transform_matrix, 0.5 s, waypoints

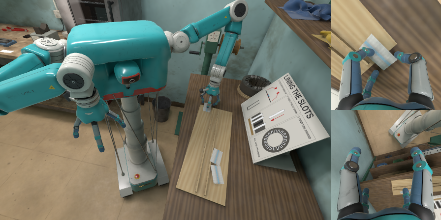R 401 -124 1185, 0 0 -100, 0 100 0, 126, tips 0 -73 123, 72 0 123, 0 72 123, -72 0 123. L 144 475 927, 9 -8 -99, -59 -81 1, 53, tips 0 33 123, 41 0 123, 0 -33 123, -101 0 103. Base. Camera 767 -35 1605, -66 24 -71, 31 95 3
right matrix: -1.000 0.000 -0.003 0.401 0.000 1.000 -0.002 -0.124 0.003 -0.002 -1.000 1.185; gripper: 0.126; thumb: 0.000 -0.073 0.123; index: 0.072 0.000 0.123; middle: 0.000 0.072 0.123; ring: -0.072 0.000 0.123
left matrix: 0.801 -0.591 0.094 0.144 -0.585 -0.807 -0.082 0.475 0.124 0.011 -0.992 0.927; gripper: 0.053; thumb: 0.000 0.033 0.123; index: 0.041 0.000 0.123; middle: 0.000 -0.033 0.123; ring: -0.101 0.000 0.103
base: 0.000 0.000 0.000

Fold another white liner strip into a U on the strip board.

right matrix: -1.000 0.000 -0.002 0.401 0.000 1.000 -0.001 -0.124 0.002 -0.001 -1.000 1.185
left matrix: 0.794 -0.594 0.128 0.143 -0.583 -0.804 -0.114 0.475 0.171 0.016 -0.985 0.913; gripper: 0.052; middle: 0.000 -0.032 0.123; ring: -0.102 0.000 0.103
